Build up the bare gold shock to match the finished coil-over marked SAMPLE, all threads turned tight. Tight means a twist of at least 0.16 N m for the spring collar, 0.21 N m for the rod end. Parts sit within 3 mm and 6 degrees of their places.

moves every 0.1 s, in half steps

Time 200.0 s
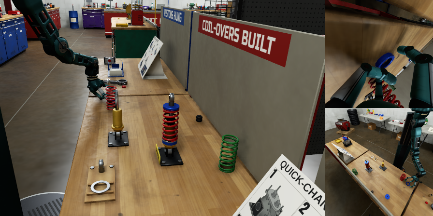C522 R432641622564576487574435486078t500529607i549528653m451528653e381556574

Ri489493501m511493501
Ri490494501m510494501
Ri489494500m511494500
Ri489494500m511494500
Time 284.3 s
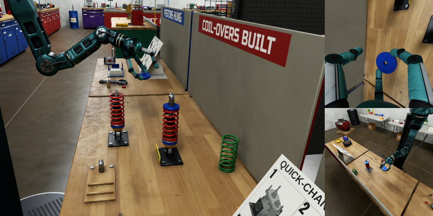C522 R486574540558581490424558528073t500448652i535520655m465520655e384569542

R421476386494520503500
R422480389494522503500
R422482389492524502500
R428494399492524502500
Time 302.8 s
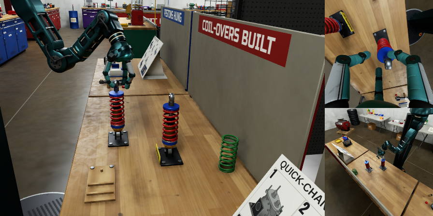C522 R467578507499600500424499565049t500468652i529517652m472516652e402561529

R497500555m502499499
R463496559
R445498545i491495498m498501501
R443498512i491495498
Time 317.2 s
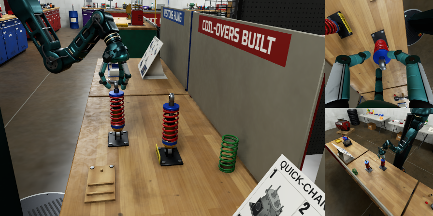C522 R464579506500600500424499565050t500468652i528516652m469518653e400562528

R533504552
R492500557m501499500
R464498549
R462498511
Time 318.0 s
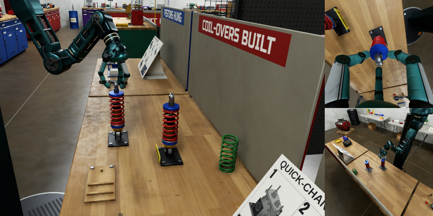C522 R460579509500600500424500565048t500467652i528516653m472516652e398564531

R498498499
hold
R499500502
hold
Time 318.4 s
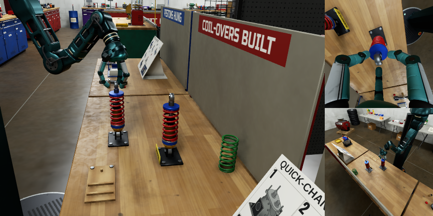C522 R460579510500600500424500565048t500467652i528516653m472516652e398564531

hold
R501500498
R502502496
R502502496
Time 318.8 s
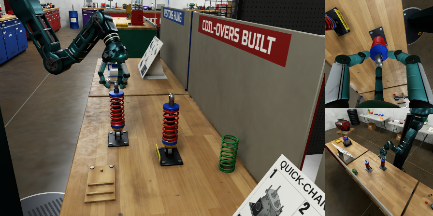C522 R460579509500600500424500565048t500467652i528516653m472516652e398564531

hold
hold
R501500498t500503500i497498500m503498500
Rt500505500i495497500m504498500
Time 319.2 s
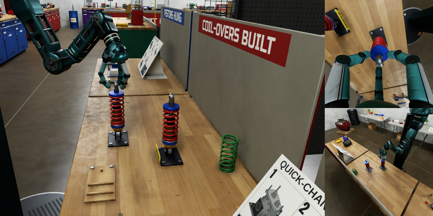C522 R461579509500600500424500565046t500469652i527515653m473515652e398564531

Rm504498500
Rt500505500i495497500m504498500
Rt500505500i495497500m504498500
Rt500505500i495497500m504498500
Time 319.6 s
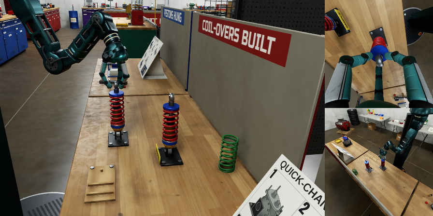C522 R461579509500600500424500565034t500475652i521512653m477513653e398564531

Rt500505500i495497500m502499500
Rt500505500i495497500m500500499
Rt500505500i495497500
Rt500505500i495497500
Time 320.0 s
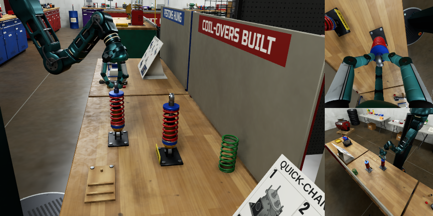C522 R461579509500600500424500565026t500480653i515509653m477513652e398564531

Rt500499500i495497500
Rt500499500i495497500m500500501
Rt500507497i492496496m507496498
Rt500517492i483490488m518490491
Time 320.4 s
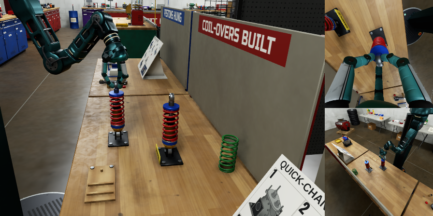C522 R460579509500600500424500565022t500481652i512507653m478513652e398564531

hold
Rt500517492i481489487m518489490
Rt500518491i479487485m520488489
Rt500520490i476486483m522487488
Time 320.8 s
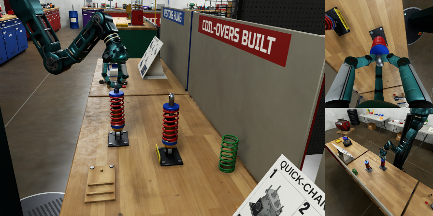C522 R461580509500600500424500565017t500484651i511506651m481511651e398564531

Rt500521488i474484480m524486486
R498498495500502500500t500522487i474484479m524486485
R498498495500508500500i473484479
R498498495500514500500t500521488i473484479m523486485
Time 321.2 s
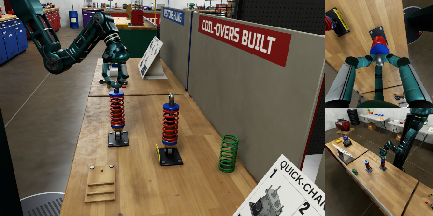C522 R461580510499600500426499567015t500485651i511506651m482510650e398564531

R498498495498524499500
R498498495498532499500
R496498495500534500500
R493498496500532500500i472482478m518489489
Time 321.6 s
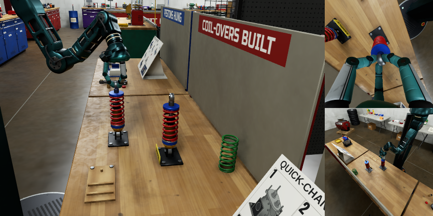C522 R462579509500600500441500581011t500488650i513507652m488507648e400563532

R490498497500532500500m518490488
R490498497500534500500
R490498497500538500500
R491498500500534500500
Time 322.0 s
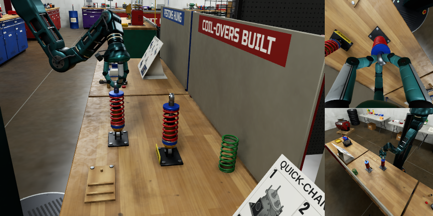C522 R462579509499600500461500592010t500488650i513508652m490506647e402562532

R491500500500522500500
hold
hold
R495498502500500500500
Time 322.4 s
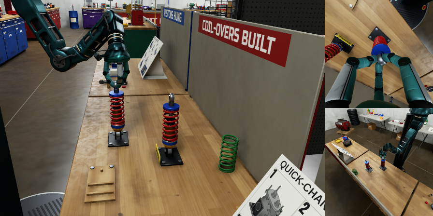C522 R462579509499600500465499594009t500488650i514508652m491505647e404561532

hold
R495498502
hold
R497498501500500500500
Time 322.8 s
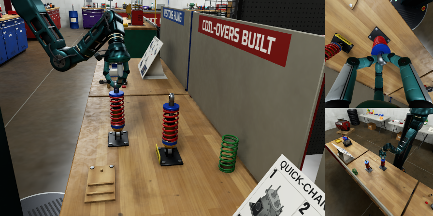C522 R462579509499600501464499593008t500489650i514508652m491505647e404561532

hold
hold
hold
R497500501500500500500
hold
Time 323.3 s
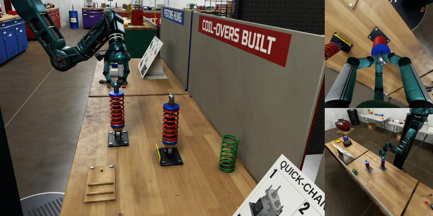C522 R462579509498600501463498593008t500490650i514508652m491505647e404561532

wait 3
Rt500513492i473484481m511494492
Rt500499498i488493491m499500499
Rt500483502i507504499m485509505
Rt500481503i515508500m480512506
Rt500478503i517510501m479512506
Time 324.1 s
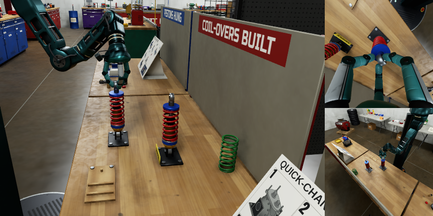C522 R462580509498600501463499593029t500476651i519511651m481511650e404561532

R500498500t500489501i512507501m490506502
Rt500496500i504502500
hold
Rm501500500
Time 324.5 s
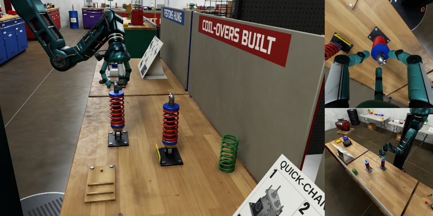C522 R462579509498600501464499593052t500466652i530517652m471517652e404561532

Rt500501500
hold
hold
hold
R500500500500502500500
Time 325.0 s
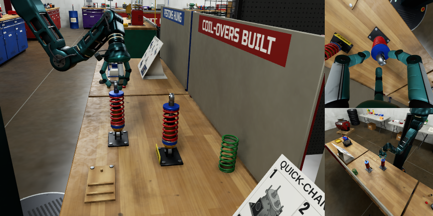C522 R462579509498600501464499593051t500467652i529517652m471517653e404561532

R499498502499508497500
hold
R499498502499504497500
hold
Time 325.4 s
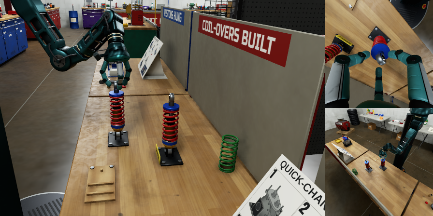C522 R462579509500600500467500594051t500467652i529517652m471517653e404561533

R500500500
R498498499t500497500i502501500m497502500
R493478501499500497500t500491500i507504500m492504500
R488454500498500492500t500486500i512507500m488507500
R485432503492500477500t500486500i512507500m488507500
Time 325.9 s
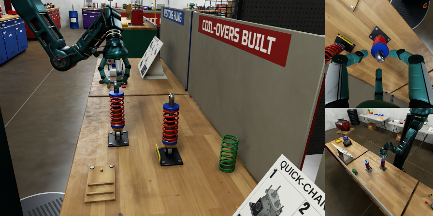C522 R461575509503600500467501594065t500459652i535520652m465520653e404561533

R481424506487500461500
R477436508484500446500
R476454507481500439500
R478472506483500447500
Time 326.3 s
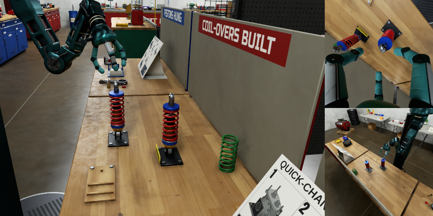C522 R458561510536593489471522593083t500450652i543525652m457525653e394566536

R484484505489500462500
R493494501493500476500
R497498501496500486500
R500500500498500495500
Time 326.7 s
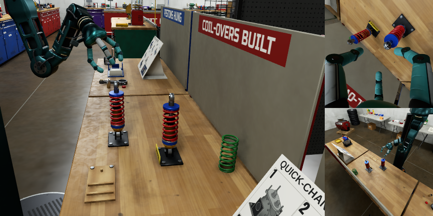C522 R456559510554583484477533592084t500450652i543525652m457525653e381570537

hold
R500500500
hold
hold
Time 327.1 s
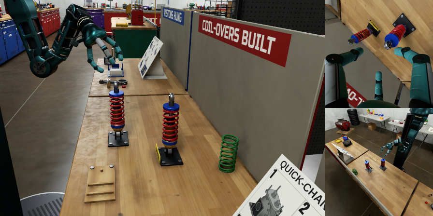C522 R456559510555582484477533592084t500450652i543525652m457525653e380570537

hold
hold
hold
hold
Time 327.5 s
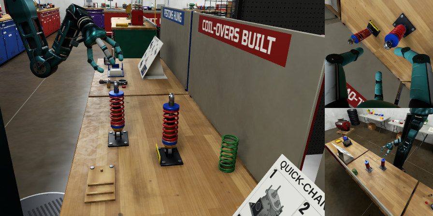C522 R456559510555582484477533592084t500450652i543525652m457525653e381570537

done
